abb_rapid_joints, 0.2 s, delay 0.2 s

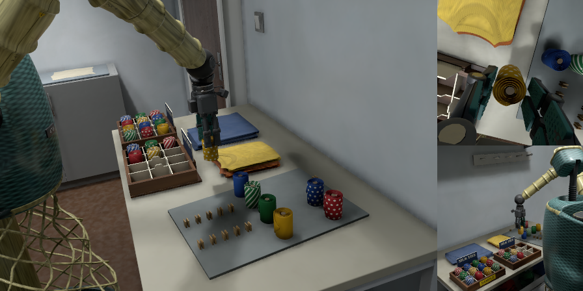R joints 131 16 44 108 125 53 45, 678 -4 175, 1 0 -100, 31 -95 0, 48. Torso joints 636. Base. Camera 720 -1089 630, -1 91 -41, 100 -3 -9
MoveAbsJ [131.0,16.4,43.5,108.4,124.8,53.3,45.5], vmax, fine, tool0;
g_MoveTo 47.9;
Set_torso [636.4];
Set_base [0.0,0.0,0.0];

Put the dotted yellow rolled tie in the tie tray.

MoveAbsJ [136.8,13.0,45.7,120.9,124.8,47.6,58.2], vmax, fine, tool0;
g_MoveTo 44.7;
Set_base [0.2,0.0,0.0];
